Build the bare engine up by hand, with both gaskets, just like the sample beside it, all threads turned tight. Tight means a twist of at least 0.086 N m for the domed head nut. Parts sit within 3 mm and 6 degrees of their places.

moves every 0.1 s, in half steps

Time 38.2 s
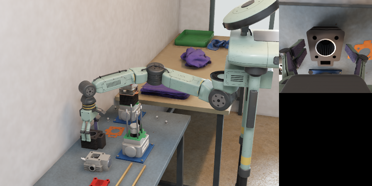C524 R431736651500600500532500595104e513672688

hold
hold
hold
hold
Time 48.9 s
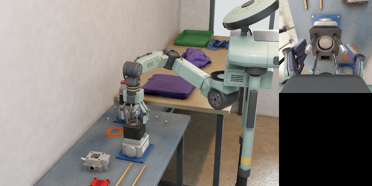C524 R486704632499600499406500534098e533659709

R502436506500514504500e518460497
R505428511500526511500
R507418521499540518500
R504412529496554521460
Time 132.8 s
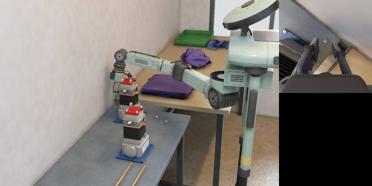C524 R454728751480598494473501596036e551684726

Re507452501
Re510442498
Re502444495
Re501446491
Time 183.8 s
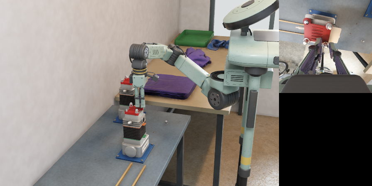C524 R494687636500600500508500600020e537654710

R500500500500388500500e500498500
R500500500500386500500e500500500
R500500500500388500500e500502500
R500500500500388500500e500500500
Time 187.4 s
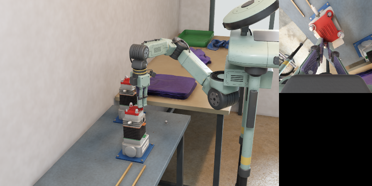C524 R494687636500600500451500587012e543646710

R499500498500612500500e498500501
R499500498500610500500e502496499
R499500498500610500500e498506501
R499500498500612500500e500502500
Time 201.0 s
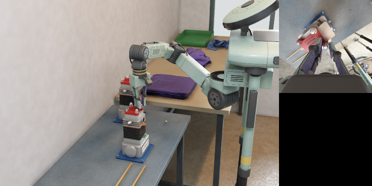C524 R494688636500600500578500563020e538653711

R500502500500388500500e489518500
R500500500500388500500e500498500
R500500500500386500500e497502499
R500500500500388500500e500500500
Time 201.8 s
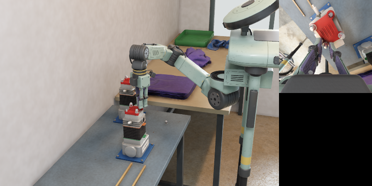C524 R494688636500600500432500574020e537655711

R500500500500388500500e499500498
R500500500500388500500e503498501
R500500500500388500500e497504499
R500500500500388500500e500498500
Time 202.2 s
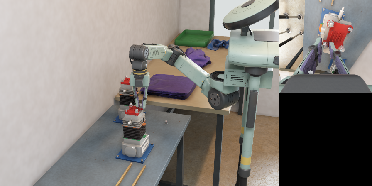C524 R494688636500600500400500501020e537655711

R500500500500388500500e497502499
R500500500500388500500e500500500
R500500500500384500500e504494500
R500500500500388500500e502496499
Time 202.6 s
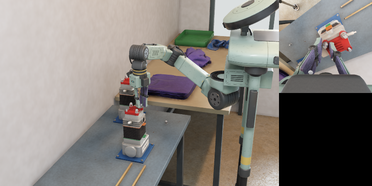C524 R494688636500600500431500428020e537655711

R500500500500386500500e500500500
R500500500500388500500e503498501
R500500500500386500500e500500500
R500500500500386500500e503498503
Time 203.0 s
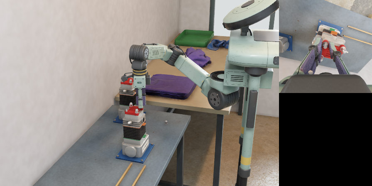C524 R494688636500600500505500400020e537655710

R500500500500394500480e496508500
R500500500500434500500
R500500500500484500500
R500500500500542500500e513478501
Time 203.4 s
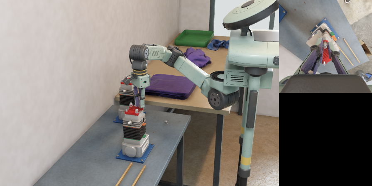C524 R494688636500600500550500414013e536656710

R500500500500588500500
R500500500500608500500e532448499
R500500500500612500500
R500500500500612500500e516472497
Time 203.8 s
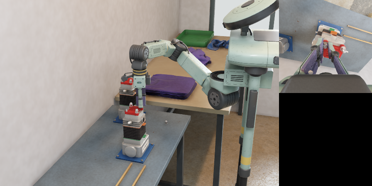C524 R494688636500600500482500402011e542647710

R500500500500612500500e497502499
R500500500500614500500e499500498
R500500500500612500500e499500498
R500500500500610500500e496506500
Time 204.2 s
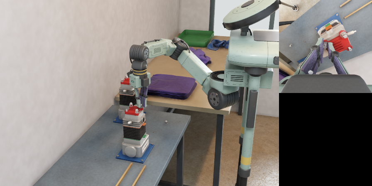C524 R494688636500600500416500445011e543646710

R500500500500610500500e497500499
R500500500500610500500e501496497
R500500500500610500500e500500500
R500500500500612500500e499500498
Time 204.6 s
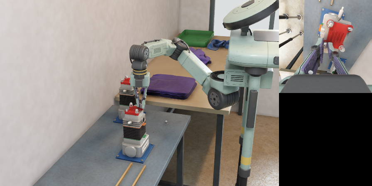C524 R494688636500600500403500523011e542647710

R500500500500612500500e497500499
R500500500500610500500e497502499
R499500498500612500500e504494498
R499500498500614500500e502498499
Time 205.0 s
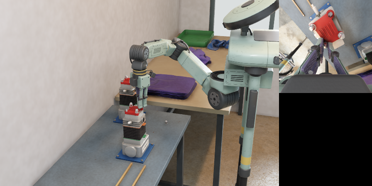C524 R494688636500600500449500586011e543646710

R499498498500610500500e496506502
R499498498500598500500e498502501
R499498498500584500500e498502501
R499498498500580500500e498502501
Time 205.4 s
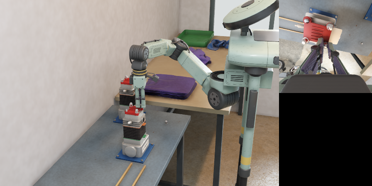C524 R494688636500600500519500598011e542647710

R499498498500578500500
R499498498501578502500e500500500
R499498498501580502500e500502500
R497498499498580501500e496508502
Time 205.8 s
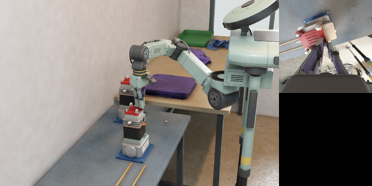C524 R495688636500600501568499573011e542647710

R497498499498576501500
R497498499500550500500
hold
hold
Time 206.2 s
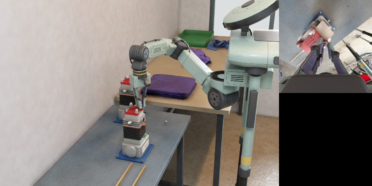C524 R495688636501600500589499545012e543645710

hold
hold
R500500500500500500500
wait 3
R500500500500500500514
hold
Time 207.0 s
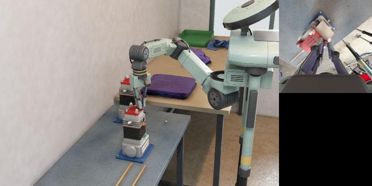C524 R495688636501600500589499545014e543645710

hold
hold
hold
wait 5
R498494501
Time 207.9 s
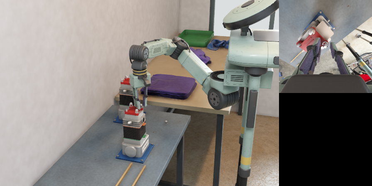C524 R495688636501600500589499545026e543645710

R499486503499498503500
R502476510501490508500
R509470520504478514510
R516470537504464520500
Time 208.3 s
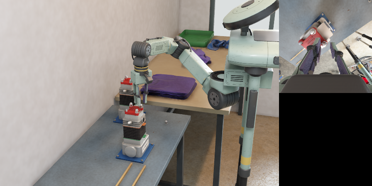C524 R495684638495600501585503552027e545645711

R521478550508452525500
R528496566513442529500
R533514573518438527500e571558565
R537532582523434523500e597550563
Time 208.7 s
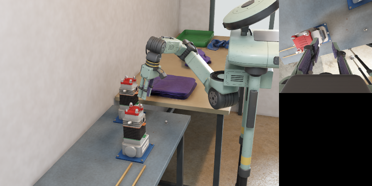C524 R501682651475597503557512581036e558654723

R539546581526434515500e614536553
R539558581528436505500e609540542
R538562579529436496500e600542531
R540568579528436488500e593548525
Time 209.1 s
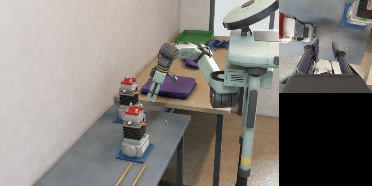C524 R509694668467594508513496599036e581663733

R539570575523436482500e583556521
R538576573518434477500e581546511
R537580571513434475500e574546505
R537580567509434476500e562562504
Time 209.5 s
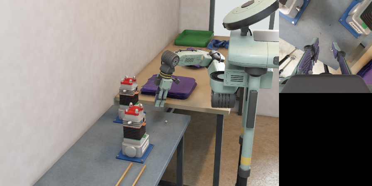C524 R517710683477597506465486593036e598674735

R535582566508434477500e558548499
R531584563505434476500e552524495
R531584556503434477500e537528495
R527578547501440482500e527540497
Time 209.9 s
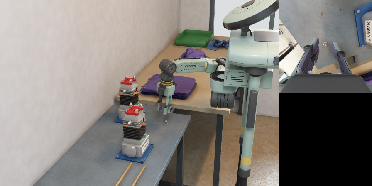C524 R525728697492600502424493565036e609684735

R520564537501452487500
R513544525500466489500
R509528516499478494500
R503514507501490497500
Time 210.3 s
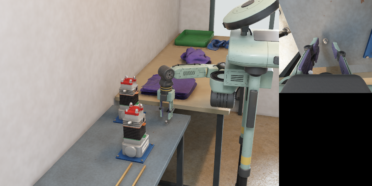C524 R528738702500600500409500542036e612690734

hold
hold
R500498500500500500500
hold
R500500500
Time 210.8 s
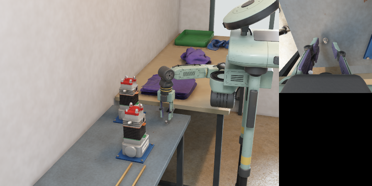C524 R528739703500600500409500541036e612690734

R500508500
R499516498
R499526498
R498532501
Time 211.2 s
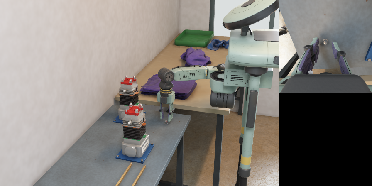C524 R528742703500600500409500541036e612691734

R500528500
R500518500
R500508500
hold
